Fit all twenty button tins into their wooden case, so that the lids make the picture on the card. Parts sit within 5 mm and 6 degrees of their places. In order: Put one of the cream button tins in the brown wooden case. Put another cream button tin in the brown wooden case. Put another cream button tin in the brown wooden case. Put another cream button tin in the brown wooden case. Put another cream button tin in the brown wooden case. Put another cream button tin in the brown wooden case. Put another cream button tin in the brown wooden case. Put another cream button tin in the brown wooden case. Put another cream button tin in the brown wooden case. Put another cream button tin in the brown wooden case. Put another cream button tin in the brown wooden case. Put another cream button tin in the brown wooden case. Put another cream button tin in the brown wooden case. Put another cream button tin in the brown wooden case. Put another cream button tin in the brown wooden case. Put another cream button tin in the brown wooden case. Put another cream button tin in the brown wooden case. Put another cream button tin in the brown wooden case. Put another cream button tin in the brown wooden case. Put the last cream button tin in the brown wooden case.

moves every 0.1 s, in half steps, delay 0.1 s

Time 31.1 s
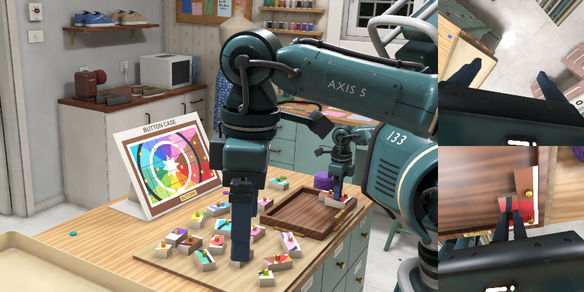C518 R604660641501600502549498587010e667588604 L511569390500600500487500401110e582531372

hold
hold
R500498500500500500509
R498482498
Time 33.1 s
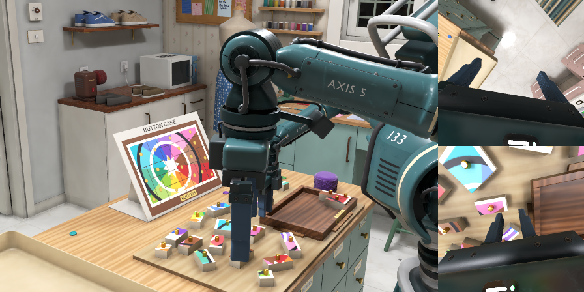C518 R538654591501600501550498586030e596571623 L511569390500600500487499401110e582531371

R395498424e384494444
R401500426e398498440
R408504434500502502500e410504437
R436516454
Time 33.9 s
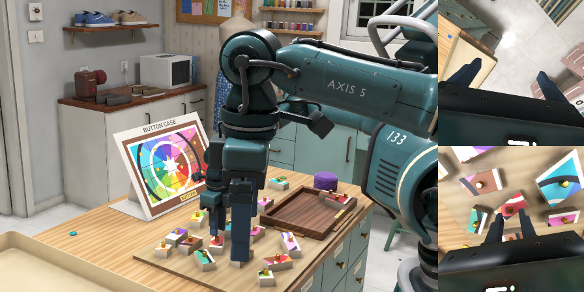C518 R503658565501600501551499586030e560573603 L511569390500600500487499401110e582531371

hold
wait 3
R500500502
hold
hold
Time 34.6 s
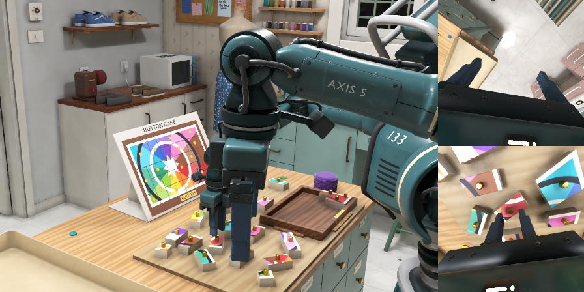C518 R503658565501600501551499586030e561573603 L511569390500600500487500401110e582531371

hold
R500514500500500502500
R502526500
R502530500
R500524500500498500470
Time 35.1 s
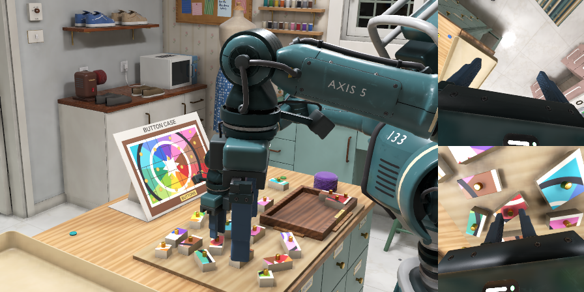C518 R503660565500600500551500586030e561574603 L511569390500600500487500401110e582531371

R500516500
hold
hold
hold
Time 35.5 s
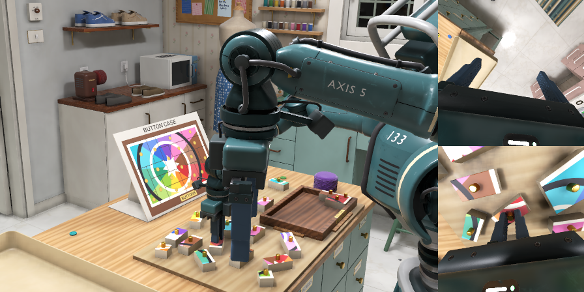C518 R503664565500600500550500586011e560576603 L511569390500600500487500401110e582531371

hold
R500496500
R500476500
R502452502
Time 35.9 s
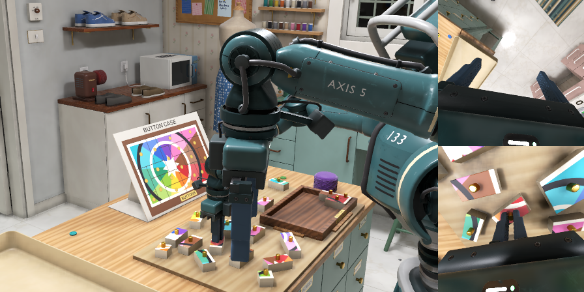C518 R503664565500600500550500586010e560576603 L511569390500600500487500401110e582531371

R514430509500498500500
R533424521498494500500
R564442542498486500500
R590468561500478498500
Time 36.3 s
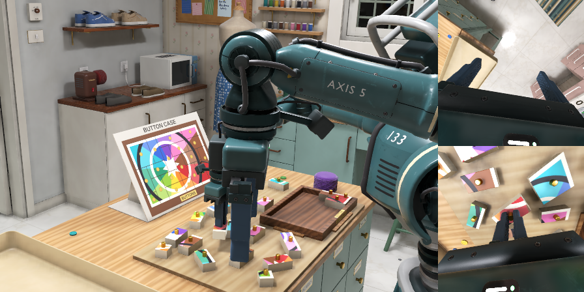C518 R506650567499600500549500587010e566570608 L511569390500600500487500401110e582531371

R603490572500472498500
R607500574500466498500e616498552
R607502574498462498500
R605500572498458498500
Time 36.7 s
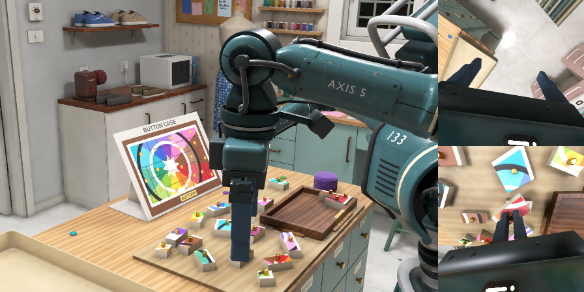C518 R527646582499600500530500595010e588568621 L511569390500600500487500401110e582531371

R607502572500456498500
R607502574500456498500
R605502574500456498500
R603502574500454498500
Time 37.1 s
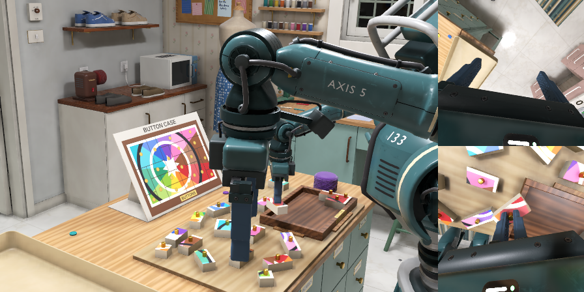C518 R550646599500600500499500600010e618574626 L511569390500600500487500401110e582531372

R603502574500456500500
R605502574502458500500
R605502574502462500500e612522446
R603504576502466500500e596514444
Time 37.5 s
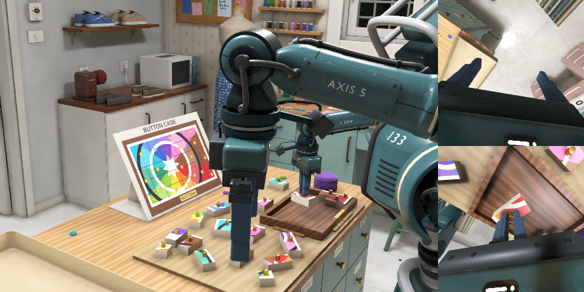C518 R573646615501600501467499595010e647580619 L511569390500600500487500401110e582531372

R597510572500472500500e578508447
R588518563500478500500e560504454
R560526544502486500500
R533530525
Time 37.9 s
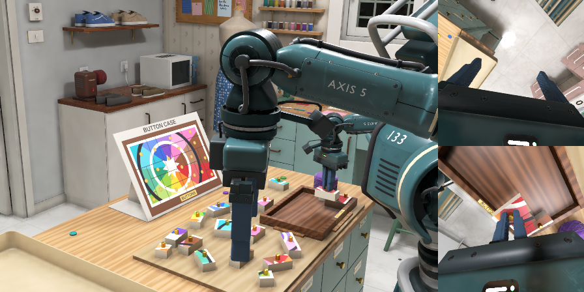C518 R594648630501600501448499586010e664582607 L511569390500600500487500401110e582531371

R514520511
hold
hold
hold
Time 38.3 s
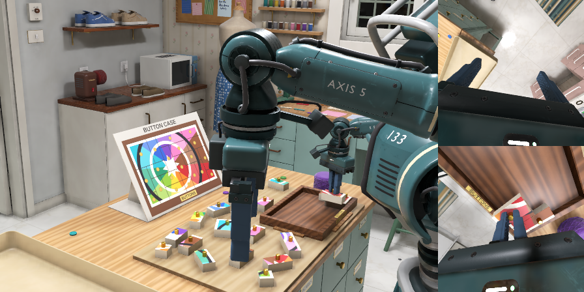C518 R598652634501600502446498584010e667582605 L511569390500600500487500401110e582531371

hold
hold
R498500498
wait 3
R498516500498498500500
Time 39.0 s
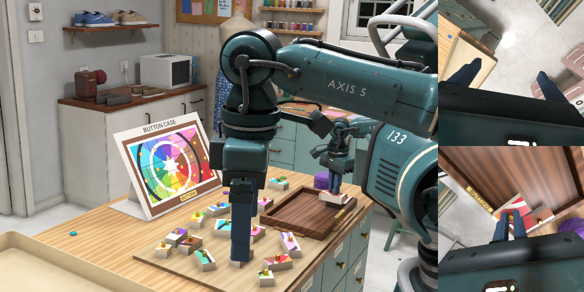C518 R598652634501600502446498584010e666582605 L511569390500600500487500401110e582531371

R496530500
R498536500
R504532500e498510500
R504524500
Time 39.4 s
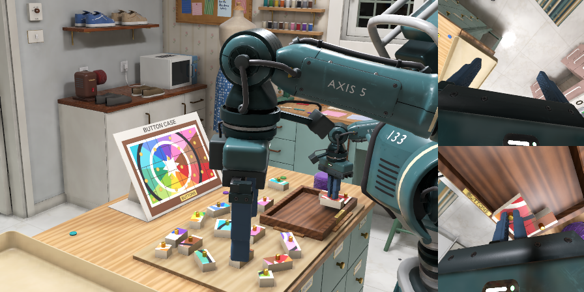C518 R598657634501600501445499584010e665582607 L511569390500600500487500401110e582531371

R502514500502500500511
R500506500
R500502500500500500500
hold
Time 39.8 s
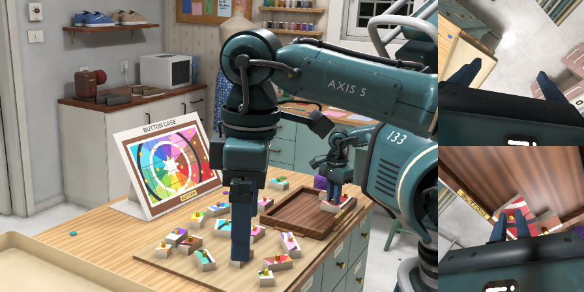C518 R598661634501600502445499584022e665583607 L511569390500600500487500401110e582531371

R500496500500500500509
R498480498
R490466494
R463468479498502500500
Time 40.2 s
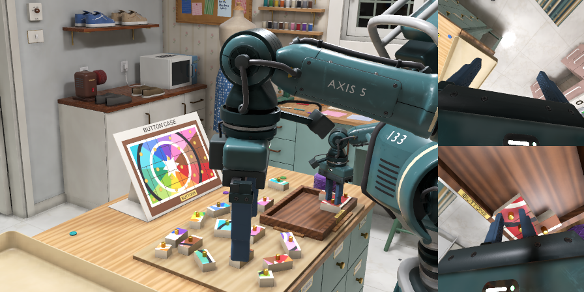C518 R598660634501600502445499584030e665583607 L511569390500600500487500401110e582531371

R433478459498506500500e461502531
R408488446500508500500e438504544
R394496438500510500500e418498553
R388498434498512502500
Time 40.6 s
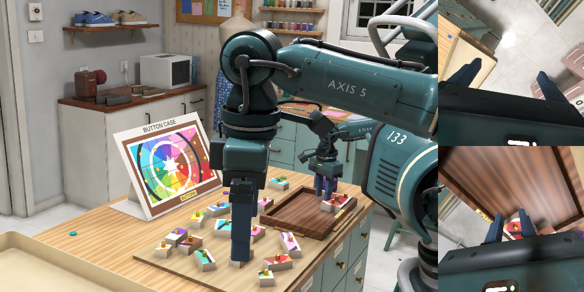C518 R585654626501600501448499586030e657583612 L511569390500600500486500401110e582531371

R388498434498514502500
R390498436500516502500
R388498436500518502500
R388498436498518502500
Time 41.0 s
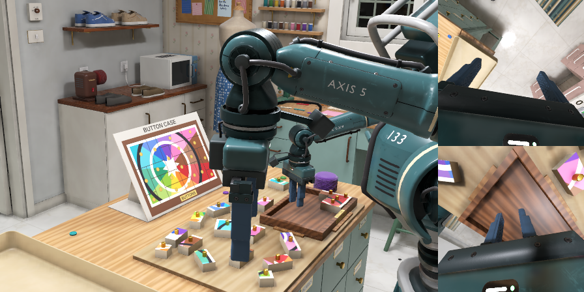C518 R561654611499600501457499590030e632577624 L511569390500600499487499401110e582531371

R388498434498518504500
R388498436500518504500
R386498436500518504500
R386498434498518504500
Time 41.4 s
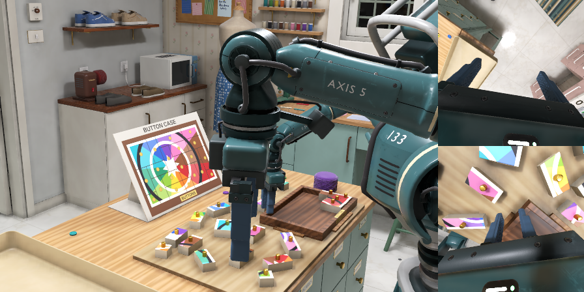C518 R537654597498600500470499595030e602570625 L511569390500600499487499401110e582531371

R386498434498518506500
R386498436500518506500
R388498436500518504500
R386498436500516504500
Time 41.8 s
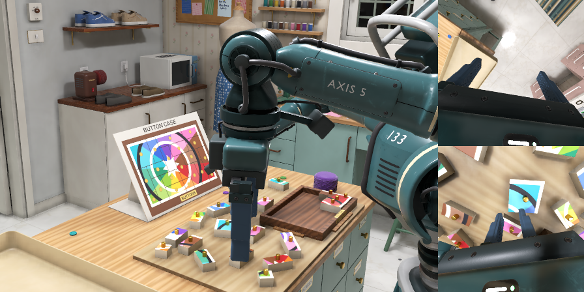C518 R513654582495600499483500599030e577569615 L511569390500600499487499401110e582531371

R386498436500514504500
R386496436500514504500
R388498438502512504500
R392500440502510504500
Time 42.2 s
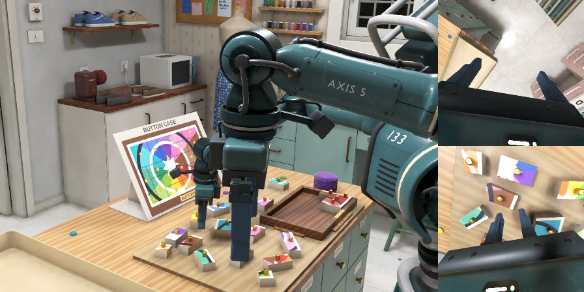C518 R488654567493600499495501600030e556572598 L511569390500600499487499401110e582531371

R402504446500508504500
R429512463500504504500
R459520480
R480514493
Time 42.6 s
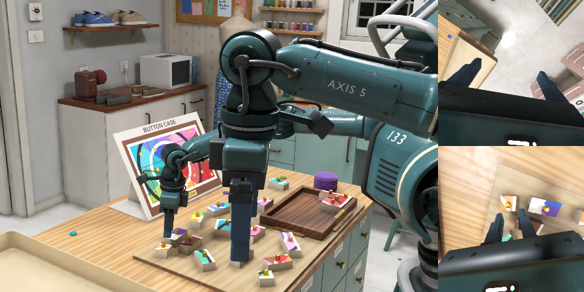C518 R469656555492600499501501600030e543579576 L511569390500600500487499401110e582531371

hold
hold
R500500504
R500502504
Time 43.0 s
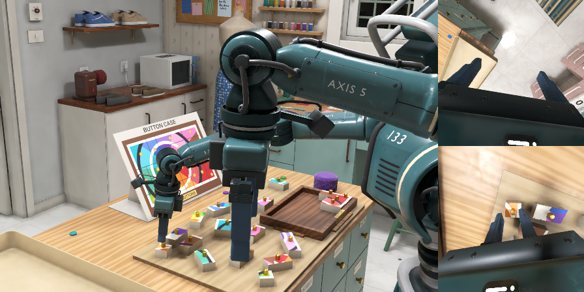C518 R467658554491600500501501600030e542581571 L511569390500600500486499401110e582531371

R502514506
R504526506502502500500
R502530504
R500526502500500502469
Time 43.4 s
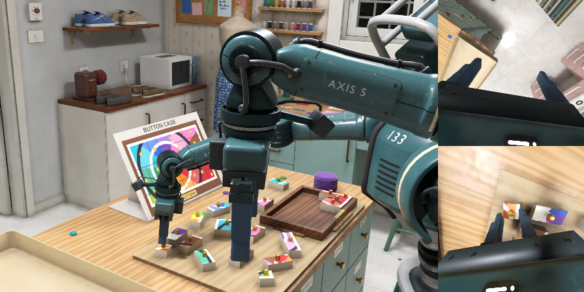C518 R467661555491600500501500600030e542583571 L511569390500600500487500401110e582531371

R500518500
hold
hold
hold
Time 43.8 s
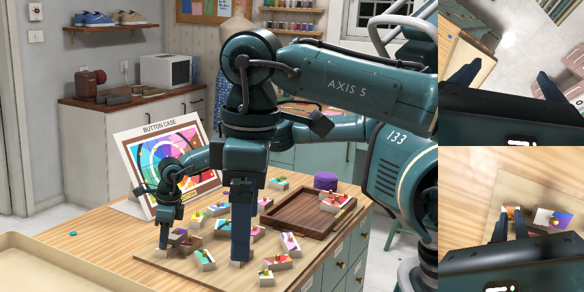C518 R467664555491600500501500600012e542585571 L511569390500600500487500401110e582531371

hold
R500496500
R500476500
R504452502
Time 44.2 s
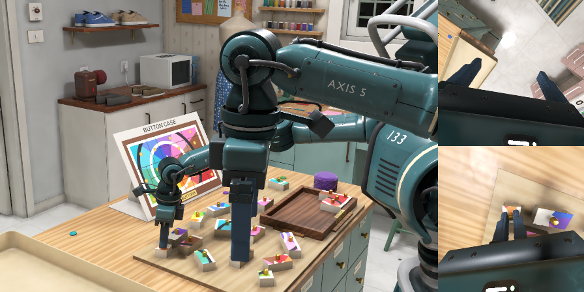C518 R467664555490600500501500600010e542585571 L511569390500600500487500401110e582531371

R520428509500504498500
R539420519500508498500e523430569
R571440537500518498500
R600470552500528498500
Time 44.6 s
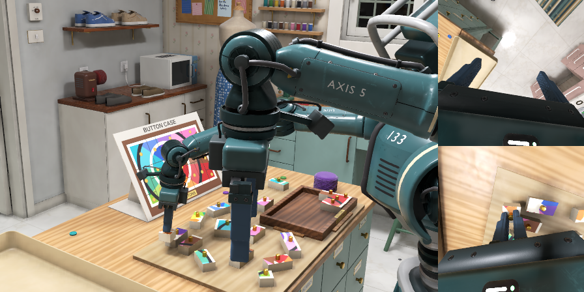C518 R471650557490600501504499600010e545574580 L511569390500600500487500401110e582531371

R616490560498538498500
R620498563498544498500
R620502561500548498500
R620504561500552498500
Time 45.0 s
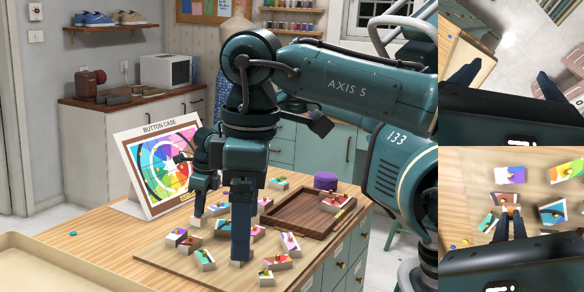C518 R490646567490599503525500597010e560565603 L511569390500600500486500401110e582531371

R620504561500556498500
R620504561500558498500
R618504560498560498500
R618504560498560496500
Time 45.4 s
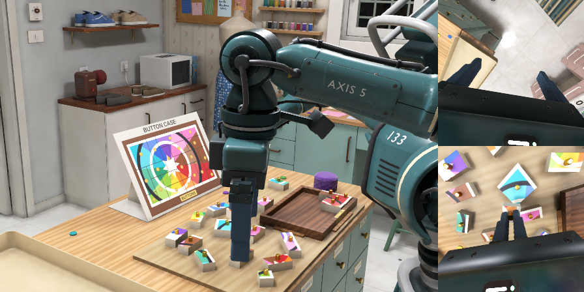C518 R515646581491599506560500580010e582565618 L511569390500600500487500401110e582531371

R620504559500560496500
R620502559502560498500
R620502559500560498500
R618504560500558498500
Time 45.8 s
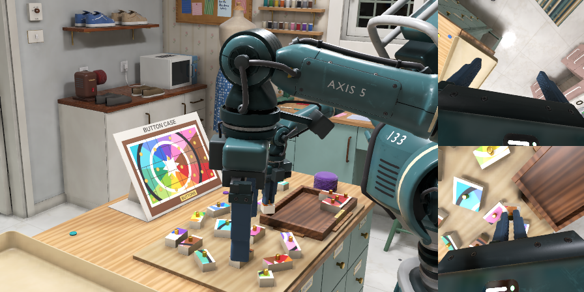C518 R543646595495599509591500542010e609571625 L511569390500600500487500401110e582531371

R618504560500554498500
R618502560500552498500
R620502561500548498500
R618504558500544498500e627528435
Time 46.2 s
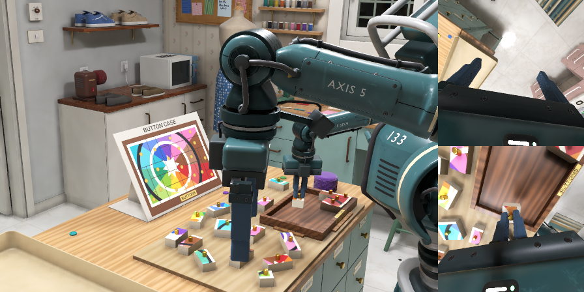C518 R568646609499599510600501502010e640580621 L511569390500600500487500401110e582531371

R612512556500536498500e609522430
R600518552500528498500e587512435
R571528537500518498500e554504456
R539530519e525502477
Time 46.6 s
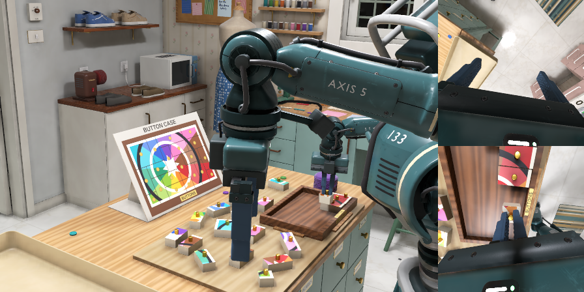C518 R592648621503599510597500475010e664584607 L511569390500600500487500401110e582531371

R516520509
hold
hold
hold
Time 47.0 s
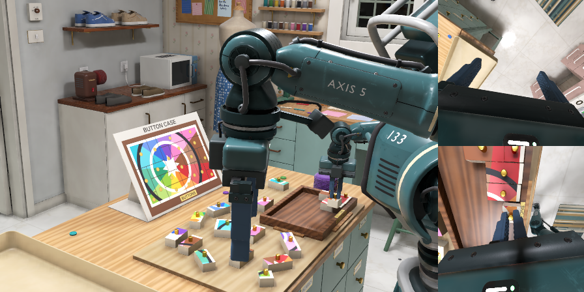C518 R597652624504599510596499472010e668584604 L511569390500600500487500401110e582531371

R498504500502498500500
R496512500504496500500
R498522500504496500500
R500528500
R504530500
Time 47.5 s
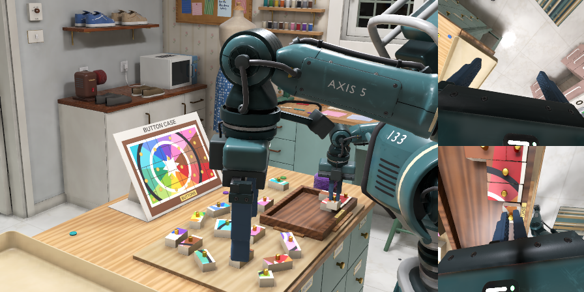C518 R597654624503599512597500474010e667584604 L511569390500600500487500401110e582531371

R506526502
R504518502
R502512500500500500511
hold
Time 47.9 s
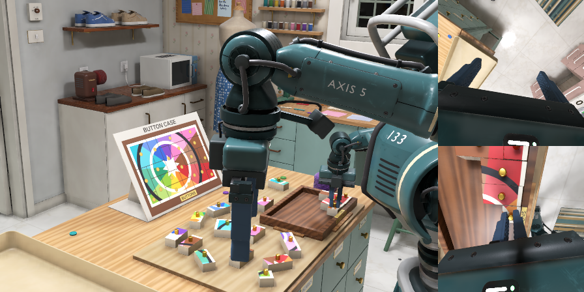C518 R597660624503599512597500474010e667584605 L511569390500600500487500401110e582531371

hold
R500500500
R500498500500500500509e500506498
R498484500e502506496
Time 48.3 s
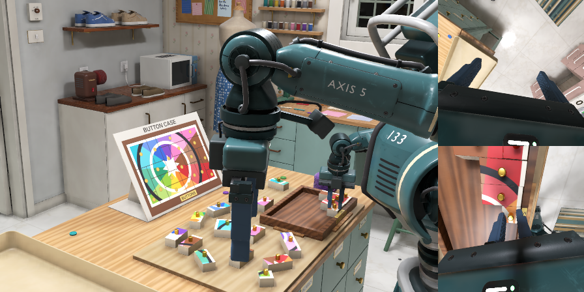C518 R597661624503599512597500474021e666584605 L511569390500600500487500401110e582531371

R492468500
R468468499500496500500
R440478496498492500500
R408488495496488500500e420498559
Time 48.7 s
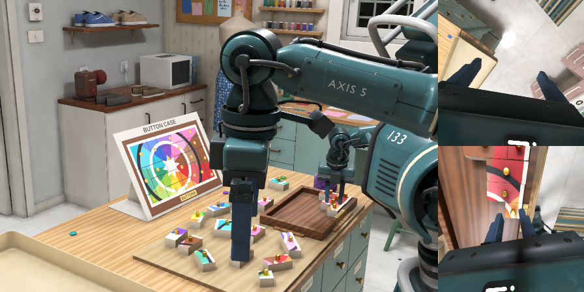C518 R595656624503599512597500475030e665584606 L511569390500600500487500401110e582531371

R388494494494484500500e397494566
R380496493494478500500e379474565
R380498493494476502500e374456555
R380498493494476502500
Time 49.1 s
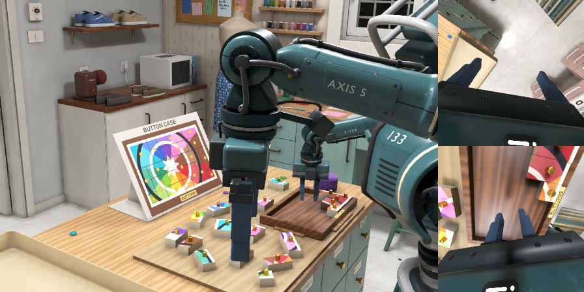C518 R572654622502600509599499487030e644582619 L511569390500600500487499401110e582531371

R378498491494476502500
R378498491494476502500
R380498491494478502500
R386502494496482500500
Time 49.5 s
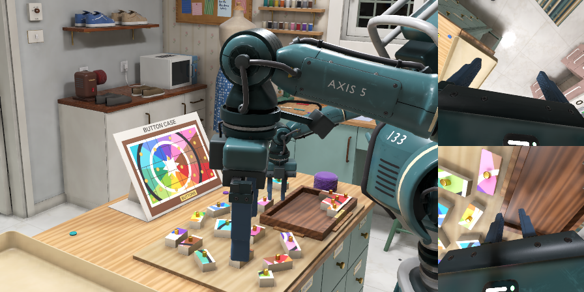C518 R546654620501600503600499505030e616573626 L511569390500600500487499401110e582531371

R400506494498486500500
R428514495498492502500
R460518498500496502500
R484514501
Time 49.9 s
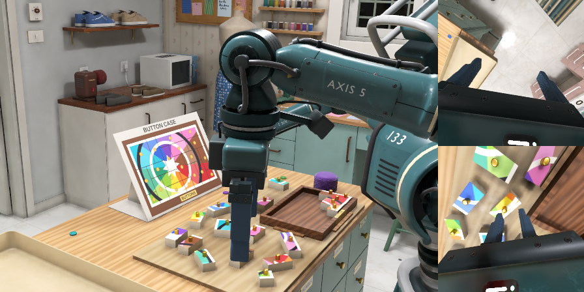C518 R525656618501600500599499516030e594571623 L511569390500600500487499401110e582531371

hold
hold
hold
hold
hold
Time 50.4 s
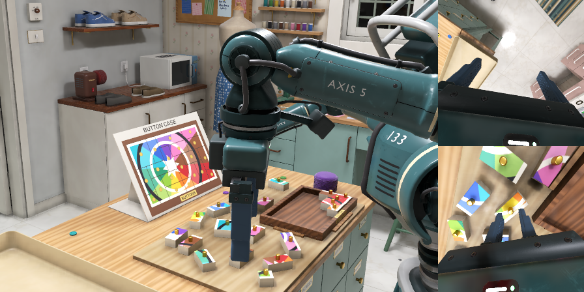C518 R523658618501600501599499517030e591572622 L511569390500600500487500401110e582531371

R502500500
hold
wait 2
R500512502
R500524502
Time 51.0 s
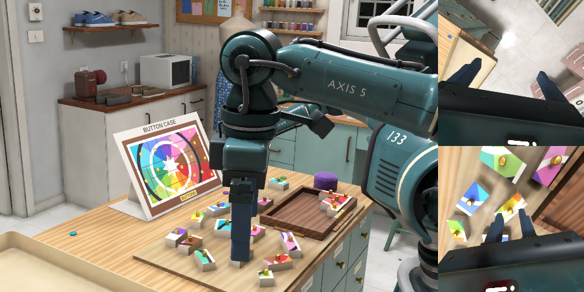C518 R523658618501600501599499516030e592572622 L511569390500600500487500401110e582531371

R500528500
R500522500500500500470
R500514500
hold
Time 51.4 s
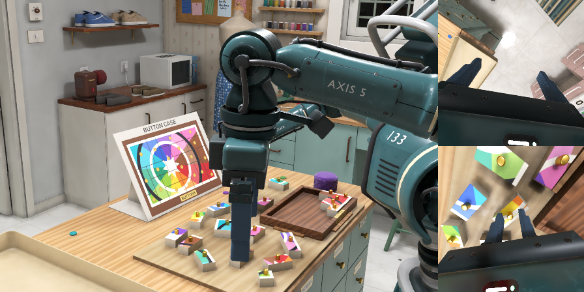C518 R523663618501600501599499517025e590574621 L511569390500600500487500401110e582531371

hold
hold
hold
R500496500
R500480500
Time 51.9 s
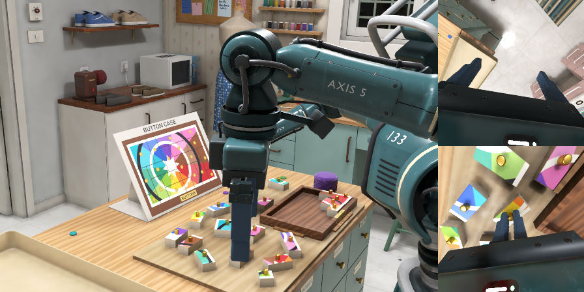C518 R523664618501600501599499517010e590574621 L511569390500600500487500401110e582531371

R502458498
R512438496
R530430497500498500500
R562442494500494500500
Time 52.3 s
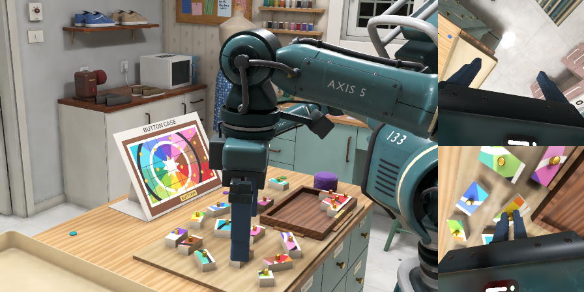C518 R524656618500600501599499516010e594572623 L511569390500600500487500401110e582531371

R594462490500488500500
R613484486498484498500
R619498486498482498500
R621502487500480498500
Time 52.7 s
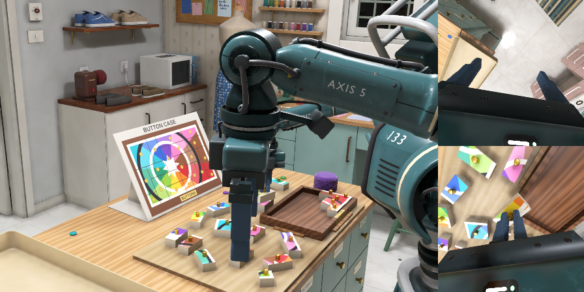C518 R542646617500600501597500524010e615573626 L511569390500600500486500401110e582531371

R623502487500478498500e625532475
R621502487500478498500e627534463
R619504486498480500500e622530449
R611512488500484500500e612522440
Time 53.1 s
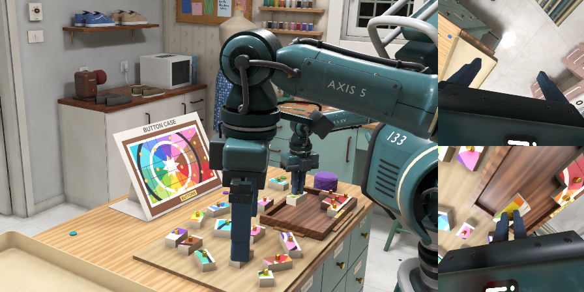C518 R568646614500600502592499538010e642579621 L511569390500600500487500401110e582531372

R594520490500490500500e594510442
R564528492500494498500e560502460
R534528497
R514520499
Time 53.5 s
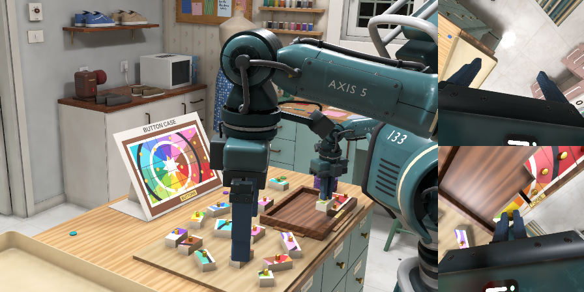C518 R587649613500600502589499546010e662582609 L511569390500600500487500401110e582531371

hold
R500500500
hold
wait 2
R498514500500502502500
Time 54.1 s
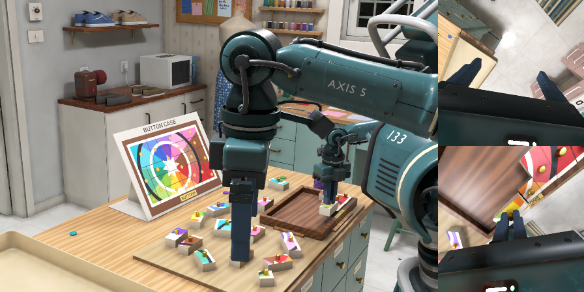C518 R590652612501600502588498547010e663582608 L511569390500600500487500401110e582531371

R498530502
R502536502
R504534500
R504524498e500506500
